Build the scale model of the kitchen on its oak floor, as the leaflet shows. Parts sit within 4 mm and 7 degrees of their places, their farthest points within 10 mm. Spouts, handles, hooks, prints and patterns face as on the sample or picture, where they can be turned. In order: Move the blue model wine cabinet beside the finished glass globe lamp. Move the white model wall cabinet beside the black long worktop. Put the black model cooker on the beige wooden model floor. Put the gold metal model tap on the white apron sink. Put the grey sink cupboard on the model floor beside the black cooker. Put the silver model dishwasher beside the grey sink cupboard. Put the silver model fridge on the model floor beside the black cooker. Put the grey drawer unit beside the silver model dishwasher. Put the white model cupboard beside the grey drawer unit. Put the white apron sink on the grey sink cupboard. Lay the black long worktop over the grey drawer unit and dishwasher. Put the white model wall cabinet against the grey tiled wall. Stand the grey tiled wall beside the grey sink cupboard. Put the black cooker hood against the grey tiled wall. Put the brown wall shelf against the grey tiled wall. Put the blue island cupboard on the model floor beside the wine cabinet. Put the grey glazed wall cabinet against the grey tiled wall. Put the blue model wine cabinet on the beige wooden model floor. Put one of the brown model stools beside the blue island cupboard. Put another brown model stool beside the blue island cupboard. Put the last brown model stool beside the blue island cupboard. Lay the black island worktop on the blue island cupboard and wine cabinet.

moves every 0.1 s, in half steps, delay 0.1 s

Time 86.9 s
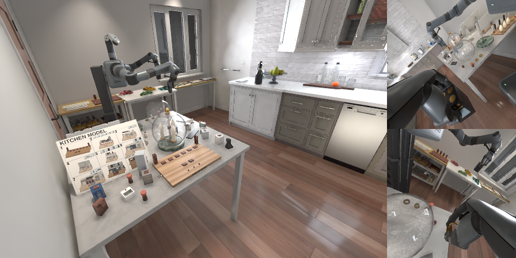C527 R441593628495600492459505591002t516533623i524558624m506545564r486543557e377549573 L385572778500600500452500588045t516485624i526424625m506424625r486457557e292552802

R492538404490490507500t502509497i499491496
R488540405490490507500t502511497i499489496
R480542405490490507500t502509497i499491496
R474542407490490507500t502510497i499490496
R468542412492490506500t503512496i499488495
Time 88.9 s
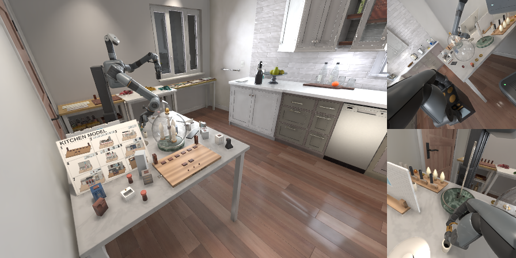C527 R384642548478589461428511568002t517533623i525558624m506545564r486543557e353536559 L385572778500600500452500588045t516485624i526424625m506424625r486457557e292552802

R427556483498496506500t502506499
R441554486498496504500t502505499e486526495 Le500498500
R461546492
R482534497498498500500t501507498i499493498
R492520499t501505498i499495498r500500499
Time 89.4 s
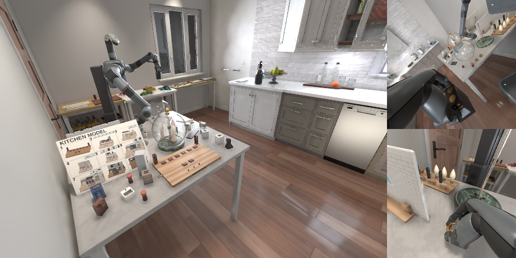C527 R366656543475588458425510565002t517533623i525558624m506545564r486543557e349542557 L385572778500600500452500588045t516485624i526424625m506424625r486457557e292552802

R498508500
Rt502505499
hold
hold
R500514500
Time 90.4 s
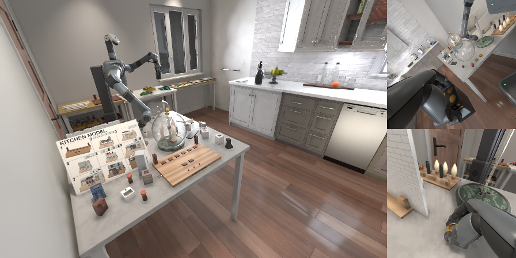C527 R365663543475587458424509565002t517533623i525558624m506545564r486543556e347550557 L385572778500600500452500588045t516485624i526424625m506424625r486457557e292552802

Rt499507498i499492498
Rt499509497i499490497
Rt499511497i499489496m500500499r500500499
Rt500512496i499488495
Rt500510497i499490496
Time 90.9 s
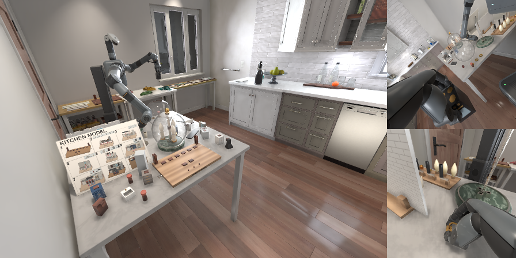C527 R365664543475587458424510565002t518533623i524558625m506545564r486543557e347551558 L384572778500600500452500588045t517485624i526424625m506424625r486457557e292552802

R500504498t500503499i500497499m500500501r500500501
R500500498t500499500i500501500m500500501
R502500498500500500500t500498500i500502500
Rt500498500i500502500
R500500500t500497500i500502500
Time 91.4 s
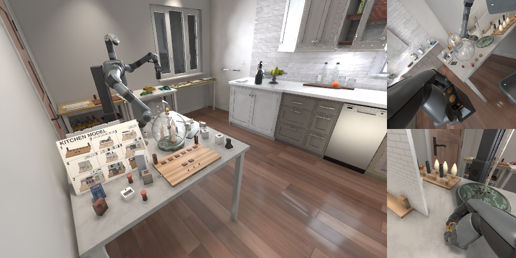C527 R365664543475587458424509565004t518532623i525560625m506545564r486543557e347550557 L385572778500600500452500588045t517485624i526424625m506424625r486457557e292552802

Rt500494500i501507500m500500502r500499501
Rt500494500i501508500m500499505r500499504
Rt499496501i501508501m500499507r500499505
Ri500506501m500499507r500499505
Rm500500505r500499505
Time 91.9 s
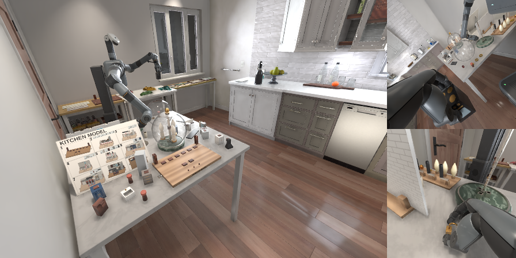C527 R365664543475587458424510565013t518525623i525567624m506544569r487542561e347550557 L385572778500600500452500588045t517485624i526424625m506424625r486457557e292552802

Rm500500503r500499504
R500500498504500498500i500504500
R500500498506502498500m500500501
R500500498508506496500i500502501
R500500498512508493500
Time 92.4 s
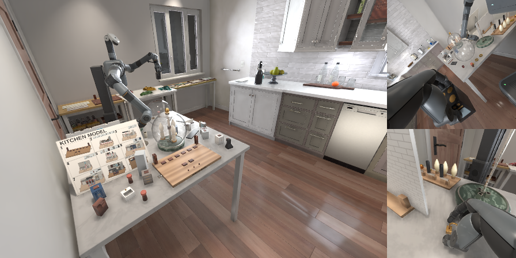C527 R365663543476588460425509565016t517525624i526571625m506544574r487540566e347550557 L385572778500600500452500588045t517485624i526424625m506424625r486457557e292552802

R500500498512508493500t500505499i500497499
R500500498512508495500t500500499i500497500 Lt501478496i500511499m499510498
R502500498512508495500t500499500i500497500
R502500498512506493500i500499500
R500504498510504495500
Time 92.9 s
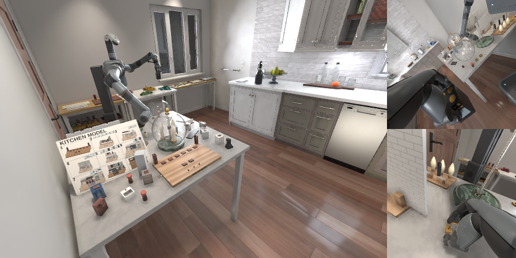C527 R365663543477593472430505572013t517526623i525568625m506544575r487540566e346549557 L385572778500600500452500588045t516485624i526424625m506424625r486457557e292552802

R500510498
R498512498502502500500
R498514498
R498516498t498498500
hold
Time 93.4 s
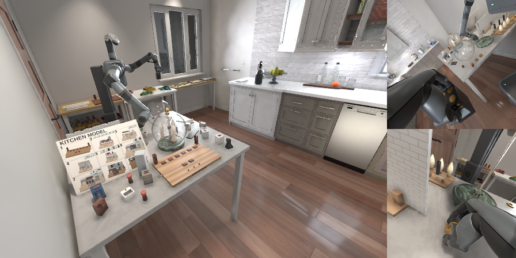C527 R366663543480595476432504573013t518526623i525568625m506544575r487540566e345549557 L384572778500600500452500588045t516485624i526424625m506424625r486457557e292552802

Rt498498501
hold
R498514498t497498501
R498506500t497497501i500500501
R498500500500500502500
R500500500
R500500500t498497500
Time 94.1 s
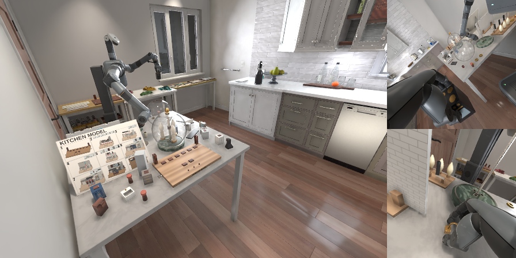C527 R366663543479595475432504573014t517525624i525568625m506544575r487540566e345549557 L384572778500600500452500588045t516485624i526424625m506424625r486457557e292552802

Rt498497500i500500499
hold
Rt499499500
hold
Rt501500500
hold
Rt501501500
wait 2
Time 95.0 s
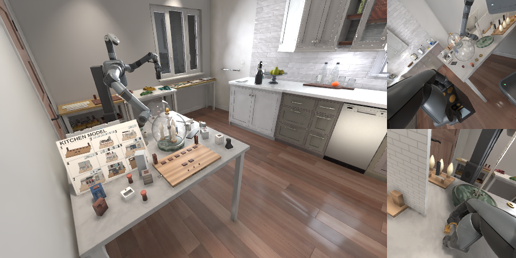C527 R366663543479595475432504573016t516523624i525568625m506544575r487540566e345549557 L385572778500600500452500588045t516485624i526424625m506424625r486457557e292552802

hold
Rt501501499
Rt501502499
Rt501501500
R500500498
Lt503478496i500511498m499511497
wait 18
Rt500503500i500498500
Rt500505500i500496500
hold
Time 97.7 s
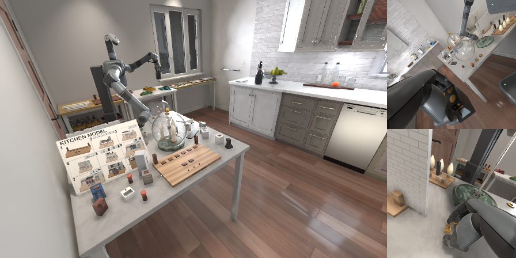C527 R366663543479595475432504573014t517525624i525568625m506544575r487540566e345549557 L385572778500600500452500588045t517485624i526424625m506424625r486457557e292552802

Rt500505500i500496500
Rt500505500i500496500
Rt500505500i500496500
Rt500505500i500496500
Rt500505500i500496500
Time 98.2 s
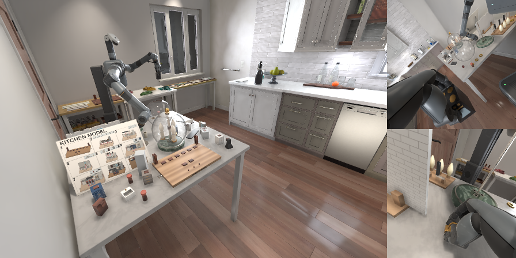C527 R366663542479595475432504573004t517532624i525561625m506544575r487540566e345549557 L385572778500600500452500588045t517485624i526424625m506424625r486457557e292552802

Rt500504499i500497499
Rt500510496i499491496m500500498r500500498
Rt501516494i499486494m500500497r500500497
Rt501512496i499490496m500500497
Rt502507498i500495498m500500497r500500497
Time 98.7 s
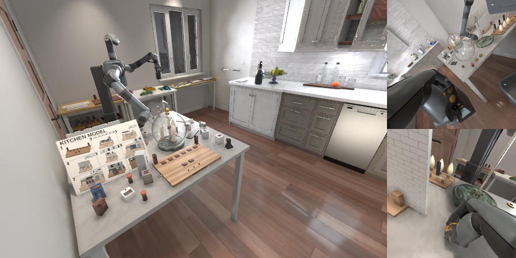C527 R366663542479595475432504573000t516535623i525559624m506544573r487541565e345549557 L385572778500600500452500588045t517485624i526424625m506424625r486457557e292552802

Rm500500497r500500497
Rt503506498m500500497
Ri499493498m500500497r500500497
hold
R500496500m500500497r500501497
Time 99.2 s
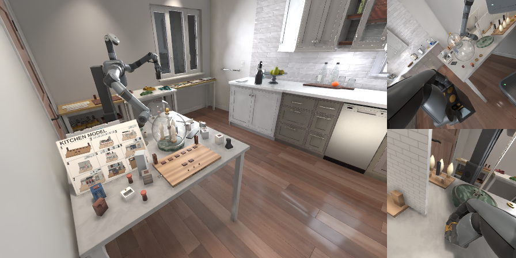C527 R366663543479595475432504573000t517535623i525560624m506544568r487541560e345549557 L385572778500600500452500588045t517485624i526424625m506424625r486457557e292552802

R502476498
R508452499
R524434504500502500500m500501498r500501499
R545426511502504498500t501508498
R565428516502508496500t501509497i499491497r500501499
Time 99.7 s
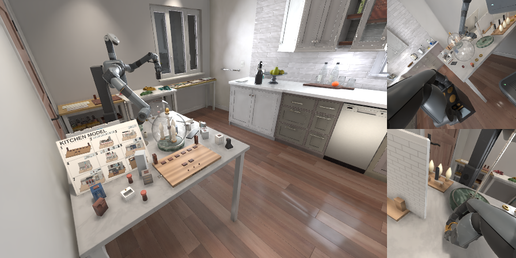C527 R368654543479595475432504574001t517534623i525559624m506544565r487542557e347540556 L385572778500600500452500588045t517485624i526424625m506424625r486457557e292552802

R577432521502510496500t502511497i499489496
R586436527502510496500t503512496i499488495
R586442529502510496500t503511497i499490496e523488511
R586444535502512494500t503512497i499488496e523496509 Lt501478496i500510498m499510498
R587444539502514494500t503507498i500494498m500500499
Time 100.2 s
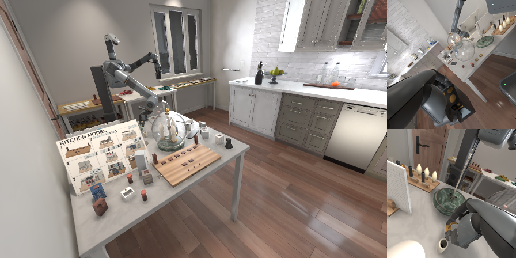C527 R389636549481596478439506579000t516535623i525559624m506545564r486543556e354531559 L385572778500600500452500588045t517485624i526424625m506424625r486457557e292552802

R583448543502514494500t503506498
R581448547501512492500
R579450553504514494500
R576450557504514494500
R572450564503514492500t502508498
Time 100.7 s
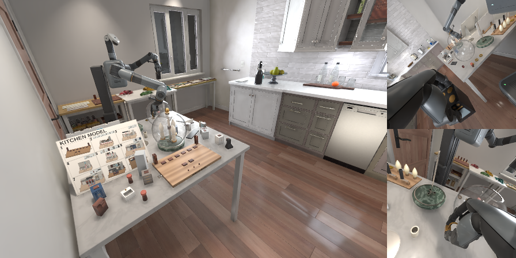C527 R413621562484597482450508586001t517534623i525559624m506545563r486543556e358535561 L385572778500600500452500588045t516485623i526424625m506424625r486457557e292552802

R567450570503516492500t502507498m500500501
R561452574504516494500t502508498
R555452579504516494500t501507498
R549452583503516492500
R543452585503516492500t502508498e519492509
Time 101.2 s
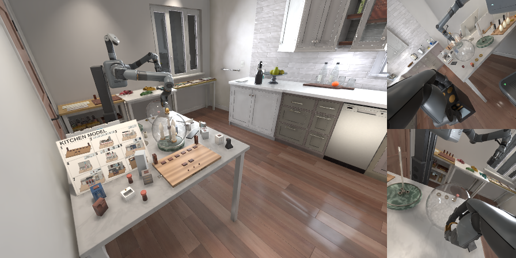C527 R431607582488598487464508593001t517534623i525559624m506545564r486543556e364539563 L385572778500600500452500588045t516485623i526424625m506424625r486457557e292552802

R534454590504516494500t502507498
R528456594506516494500t502508498i499492497
R520458597506516494500t502510498i499490497 Lt503478496i500511498m499511497
R514458599506516494500t503512497i499489496
R508460602506514494500t503514496i499487496
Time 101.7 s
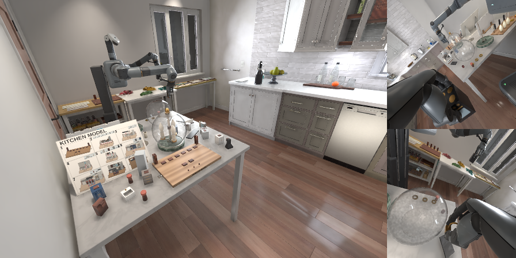C527 R440595608492599491479507597001t517535623i525559624m506545564r486543556e368538566 L385572778500600500452500588045t516485624i526424625m506424625r486457557e292552802

R502462602506514494500t503515495i499486495
R494464601506514494500t503516495i499485494
R488468601506514494500
R482470603506514496500e514496507
R478474602506514496500
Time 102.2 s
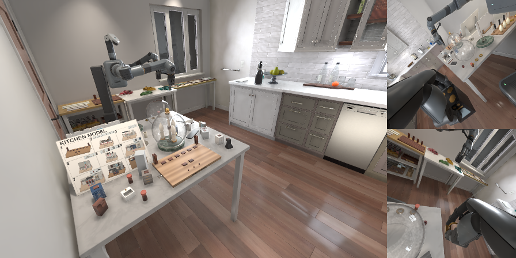C527 R440585636497600496492504600000t516535623i525559624m506545564r486543556e372539568 L385572778500600500452500588045t516485624i526424625m506424625r486457557e292552802

R476480596504512496500
R475488586504510498500 Li500510498m499510498
R480498563504508498500t504513496i499488495m500500499
R484506539504504498500t505515495i499486494
R491506517t504509497i499491497
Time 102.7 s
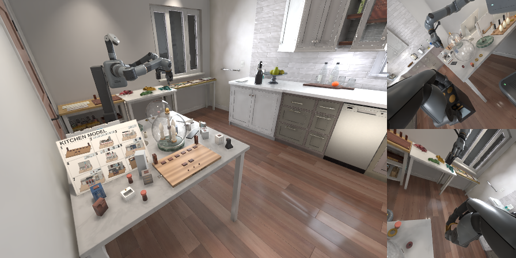C527 R434580661499600499503501600000t516535623i525559624m506545564r486543556e377541572 L385572778500600500452500588045t516485624i526424625m506424625r486457557e292552802

Rt503506498i499494498
Li500511498m499511497
Li500511498m499511497
Li500511498m499511497 B501500501
Li500510499m499510498 B504500507
